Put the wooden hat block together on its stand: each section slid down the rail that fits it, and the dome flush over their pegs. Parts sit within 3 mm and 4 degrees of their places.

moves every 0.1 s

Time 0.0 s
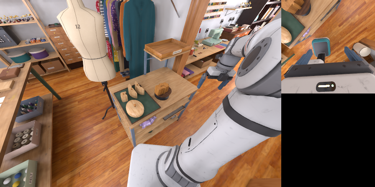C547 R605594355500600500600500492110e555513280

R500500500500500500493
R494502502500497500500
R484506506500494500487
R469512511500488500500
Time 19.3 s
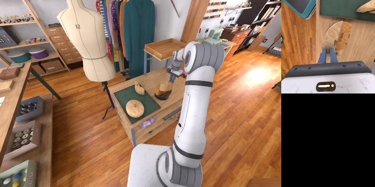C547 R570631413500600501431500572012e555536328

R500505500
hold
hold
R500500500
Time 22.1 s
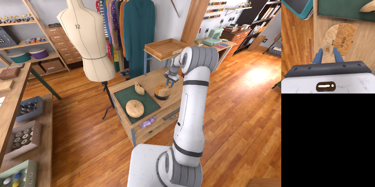C547 R566641413500600500431499573036e554539331

R443483488498502503500
R433495486497503503500
R429500487497503503500
R428503492497503503500
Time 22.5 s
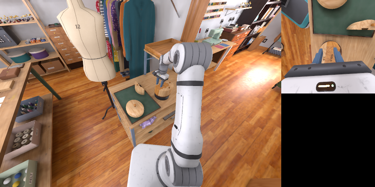C547 R543637408496600497434500575036e543534327

R430507502497503504500
R433512515497504504500
R441517531497504504500
R450522542497503504500
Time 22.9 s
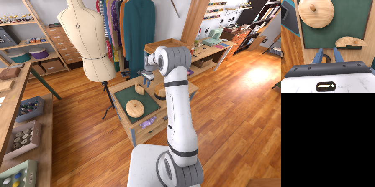C547 R512641412491599493438500579036e532542334

R461525552498503504500
R469526554499502503500
R476523548499502502500
R481520538500502502500
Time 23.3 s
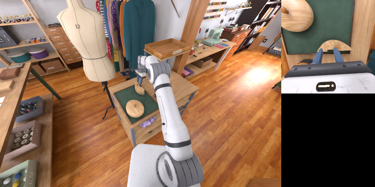C547 R497651432488599490441501581036e524568351

R488517524500501502500
R493514513
hold
R500502502
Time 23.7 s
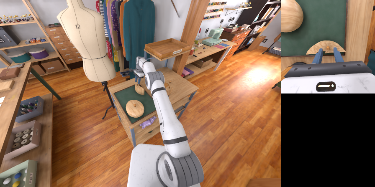C547 R493657439486598489441500581036e522582356

hold
hold
hold
R499507499
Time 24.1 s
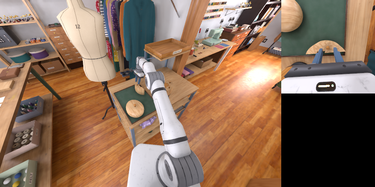C547 R493657439486598490441500581036e522582356

R499514498500500500492
R498517498
R498514498
R499509498
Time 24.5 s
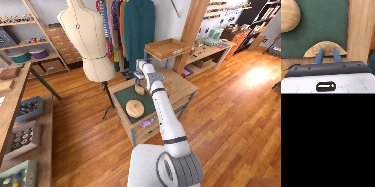C547 R493663439486598490441500581028e522583357

hold
hold
R500499500501500500472
hold
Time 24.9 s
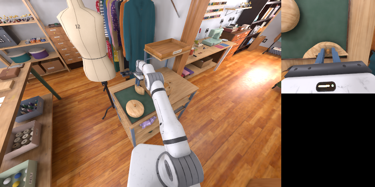C547 R493664439486598490441500581019e522583356

hold
hold
hold
hold
R501490500
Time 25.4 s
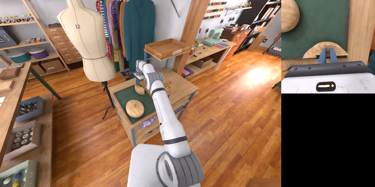C547 R493664438486599490441499581012e522583356

R502480499500501500500
R506467495500505500500
R511459489500510500500
R523456480500519500500
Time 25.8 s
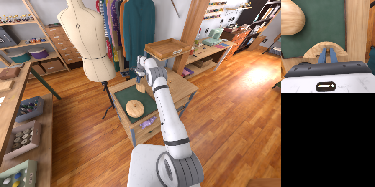C547 R496650436485599492450499587012e524573353

R534459471500527500500
R542461466499531500500
R543462465499533500500
R545463469499536500500
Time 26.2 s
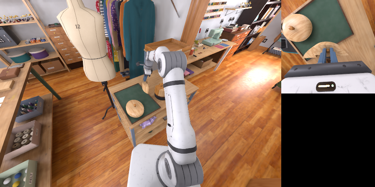C547 R513635422482598500495499600012e533546338

R548464474500537500500
R550468485500538500500
R551474498499539500500
R551482516499538500500
